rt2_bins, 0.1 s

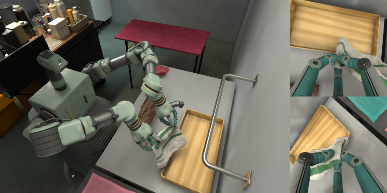R 568 -68 985, 51 -1 -86, -84 -21 -50, 5, tips 0 -18 145, 3 -2 147, -9 3 146. L 610 89 985, 48 -1 -88, 55 -77 31, 4, tips 0 8 146, 8 -6 147, -10 -7 146. Base. Camera 735 -446 1769, -31 61 -73, 91 41 -4

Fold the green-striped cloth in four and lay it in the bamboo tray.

0 138 129 128 124 121 132 242 128 128 128 128 128 128 128 128 128 134 130 128 123 120 134 255 128 128 128 128 128 128 128 128 128 128 128 128
